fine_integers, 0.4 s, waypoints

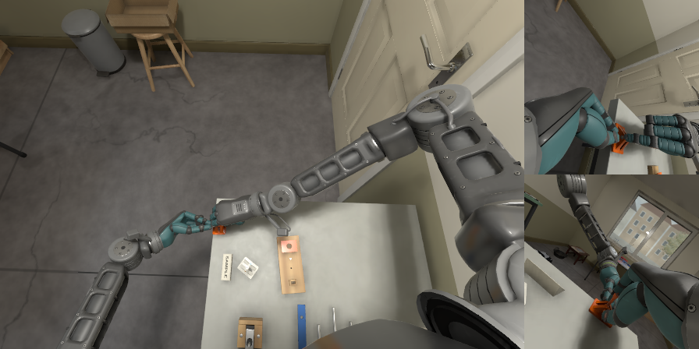R 371 16 28, 16 42 -89, 31 84 45, 7, tips 15 31 125, 15 63 126, 7 44 73, -10 40 66. L 393 52 9, -54 -84 -5, -73 44 53, 0, tips 14 -38 125, 17 -50 125, 6 -43 73, -10 -41 65. Base. Camera 208 -28 729, 31 -18 -93, -50 -87 0
37118,1625,2761,5228,29257,6985,707,1513,3141,12492,1524,6334,12609,669,4361,7333,-984,4030,6560,39295,5241,893,11412,-11632,3411,0,1410,-3829,12463,1731,-4971,12507,609,-4340,7285,-985,-4075,6532,0,0,0

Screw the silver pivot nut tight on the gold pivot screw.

37162,1614,2470,5199,29217,7052,0,1725,5075,11726,1850,4273,11850,668,4374,7069,-986,4035,6292,39380,5261,911,11413,-11635,3416,3,1432,-4152,12386,1668,-5167,12545,608,-4338,7273,-983,-4075,6492,-1,-2,-3
